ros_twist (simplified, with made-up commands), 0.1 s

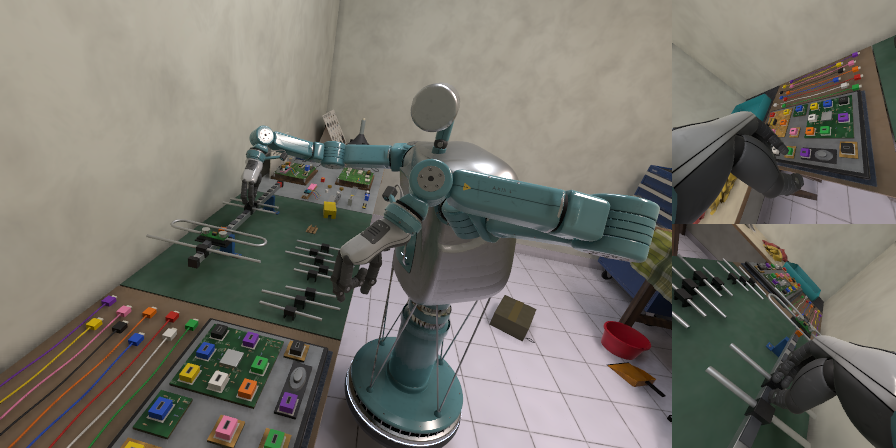R 659 -142 897, 2 1 -100, 24 97 1, 10, tips 15 33 124, 23 57 124, 7 60 125. L 384 471 1016, 0 0 -100, -86 -50 0, 21, tips 15 -22 124, 15 -72 125, 7 -43 74. Base. Camera 490 955 1376, -11 -89 -44, -99 5 14

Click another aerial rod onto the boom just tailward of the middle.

right_twist: {linear: {x: 0.002, y: 0.000, z: 0.073}, angular: {x: 0.00, y: 0.00, z: 0.00}}
right_gripper: {position: 0.021}
right_thumb: {thumb_x: 0.000, thumb_y: 0.000, thumb_z: 0.000}
right_index: {index_x: 0.003, index_y: 0.010, index_z: -0.002}
right_middle: {middle_x: 0.000, middle_y: 0.000, middle_z: 0.000}
left_twist: {linear: {x: 0.000, y: 0.000, z: 0.000}, angular: {x: 0.00, y: 0.00, z: 0.00}}
left_gripper: {position: 0.021}
left_thumb: {thumb_x: 0.000, thumb_y: 0.000, thumb_z: 0.000}
left_index: {index_x: 0.000, index_y: 0.000, index_z: 0.000}
left_middle: {middle_x: 0.000, middle_y: 0.000, middle_z: 0.000}
cmd_vel: {linear: {x: 0.000, y: 0.000}, angular: {z: 0.00}}
